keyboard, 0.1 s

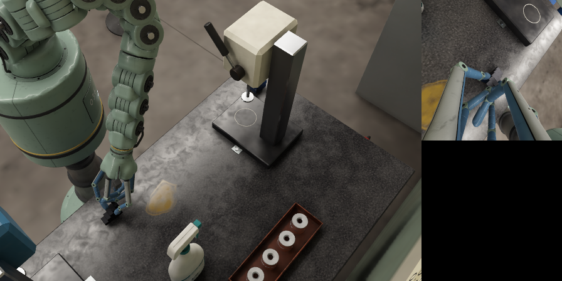R -295 1136 478, -23 87 -44, -66 19 72, 25, tips 0 -15 187, -37 12 116, 12 16 189, -12 17 189, 30 10 149. Camera 1180, -1 85 53, 100 1 0

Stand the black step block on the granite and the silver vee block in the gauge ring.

> f4 s1 x14
